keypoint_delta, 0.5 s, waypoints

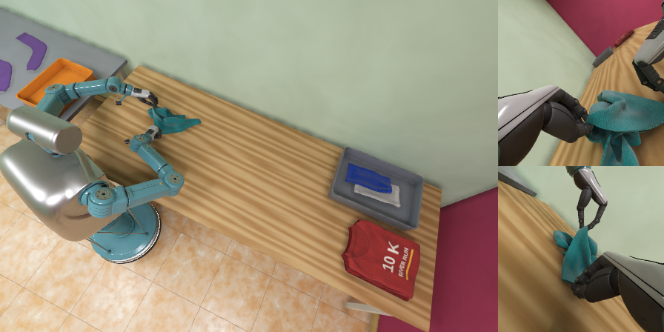R -436 1273 796, 8 96 25, 31 -27 91, 0, tips 13 46 123, 22 50 125, 3 46 125. L -461 1194 964, 42 91 1, -91 42 -3, 0, tips 15 -38 124, 23 -52 124, 5 -52 126. Base. Camera 1296, 7 90 44, 100 -8 0

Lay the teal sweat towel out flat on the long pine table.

R500494499500500502500500502t502498501i499500500m501504501 L501499501499500499499500499t503473488i497514493m500511494 B500500500
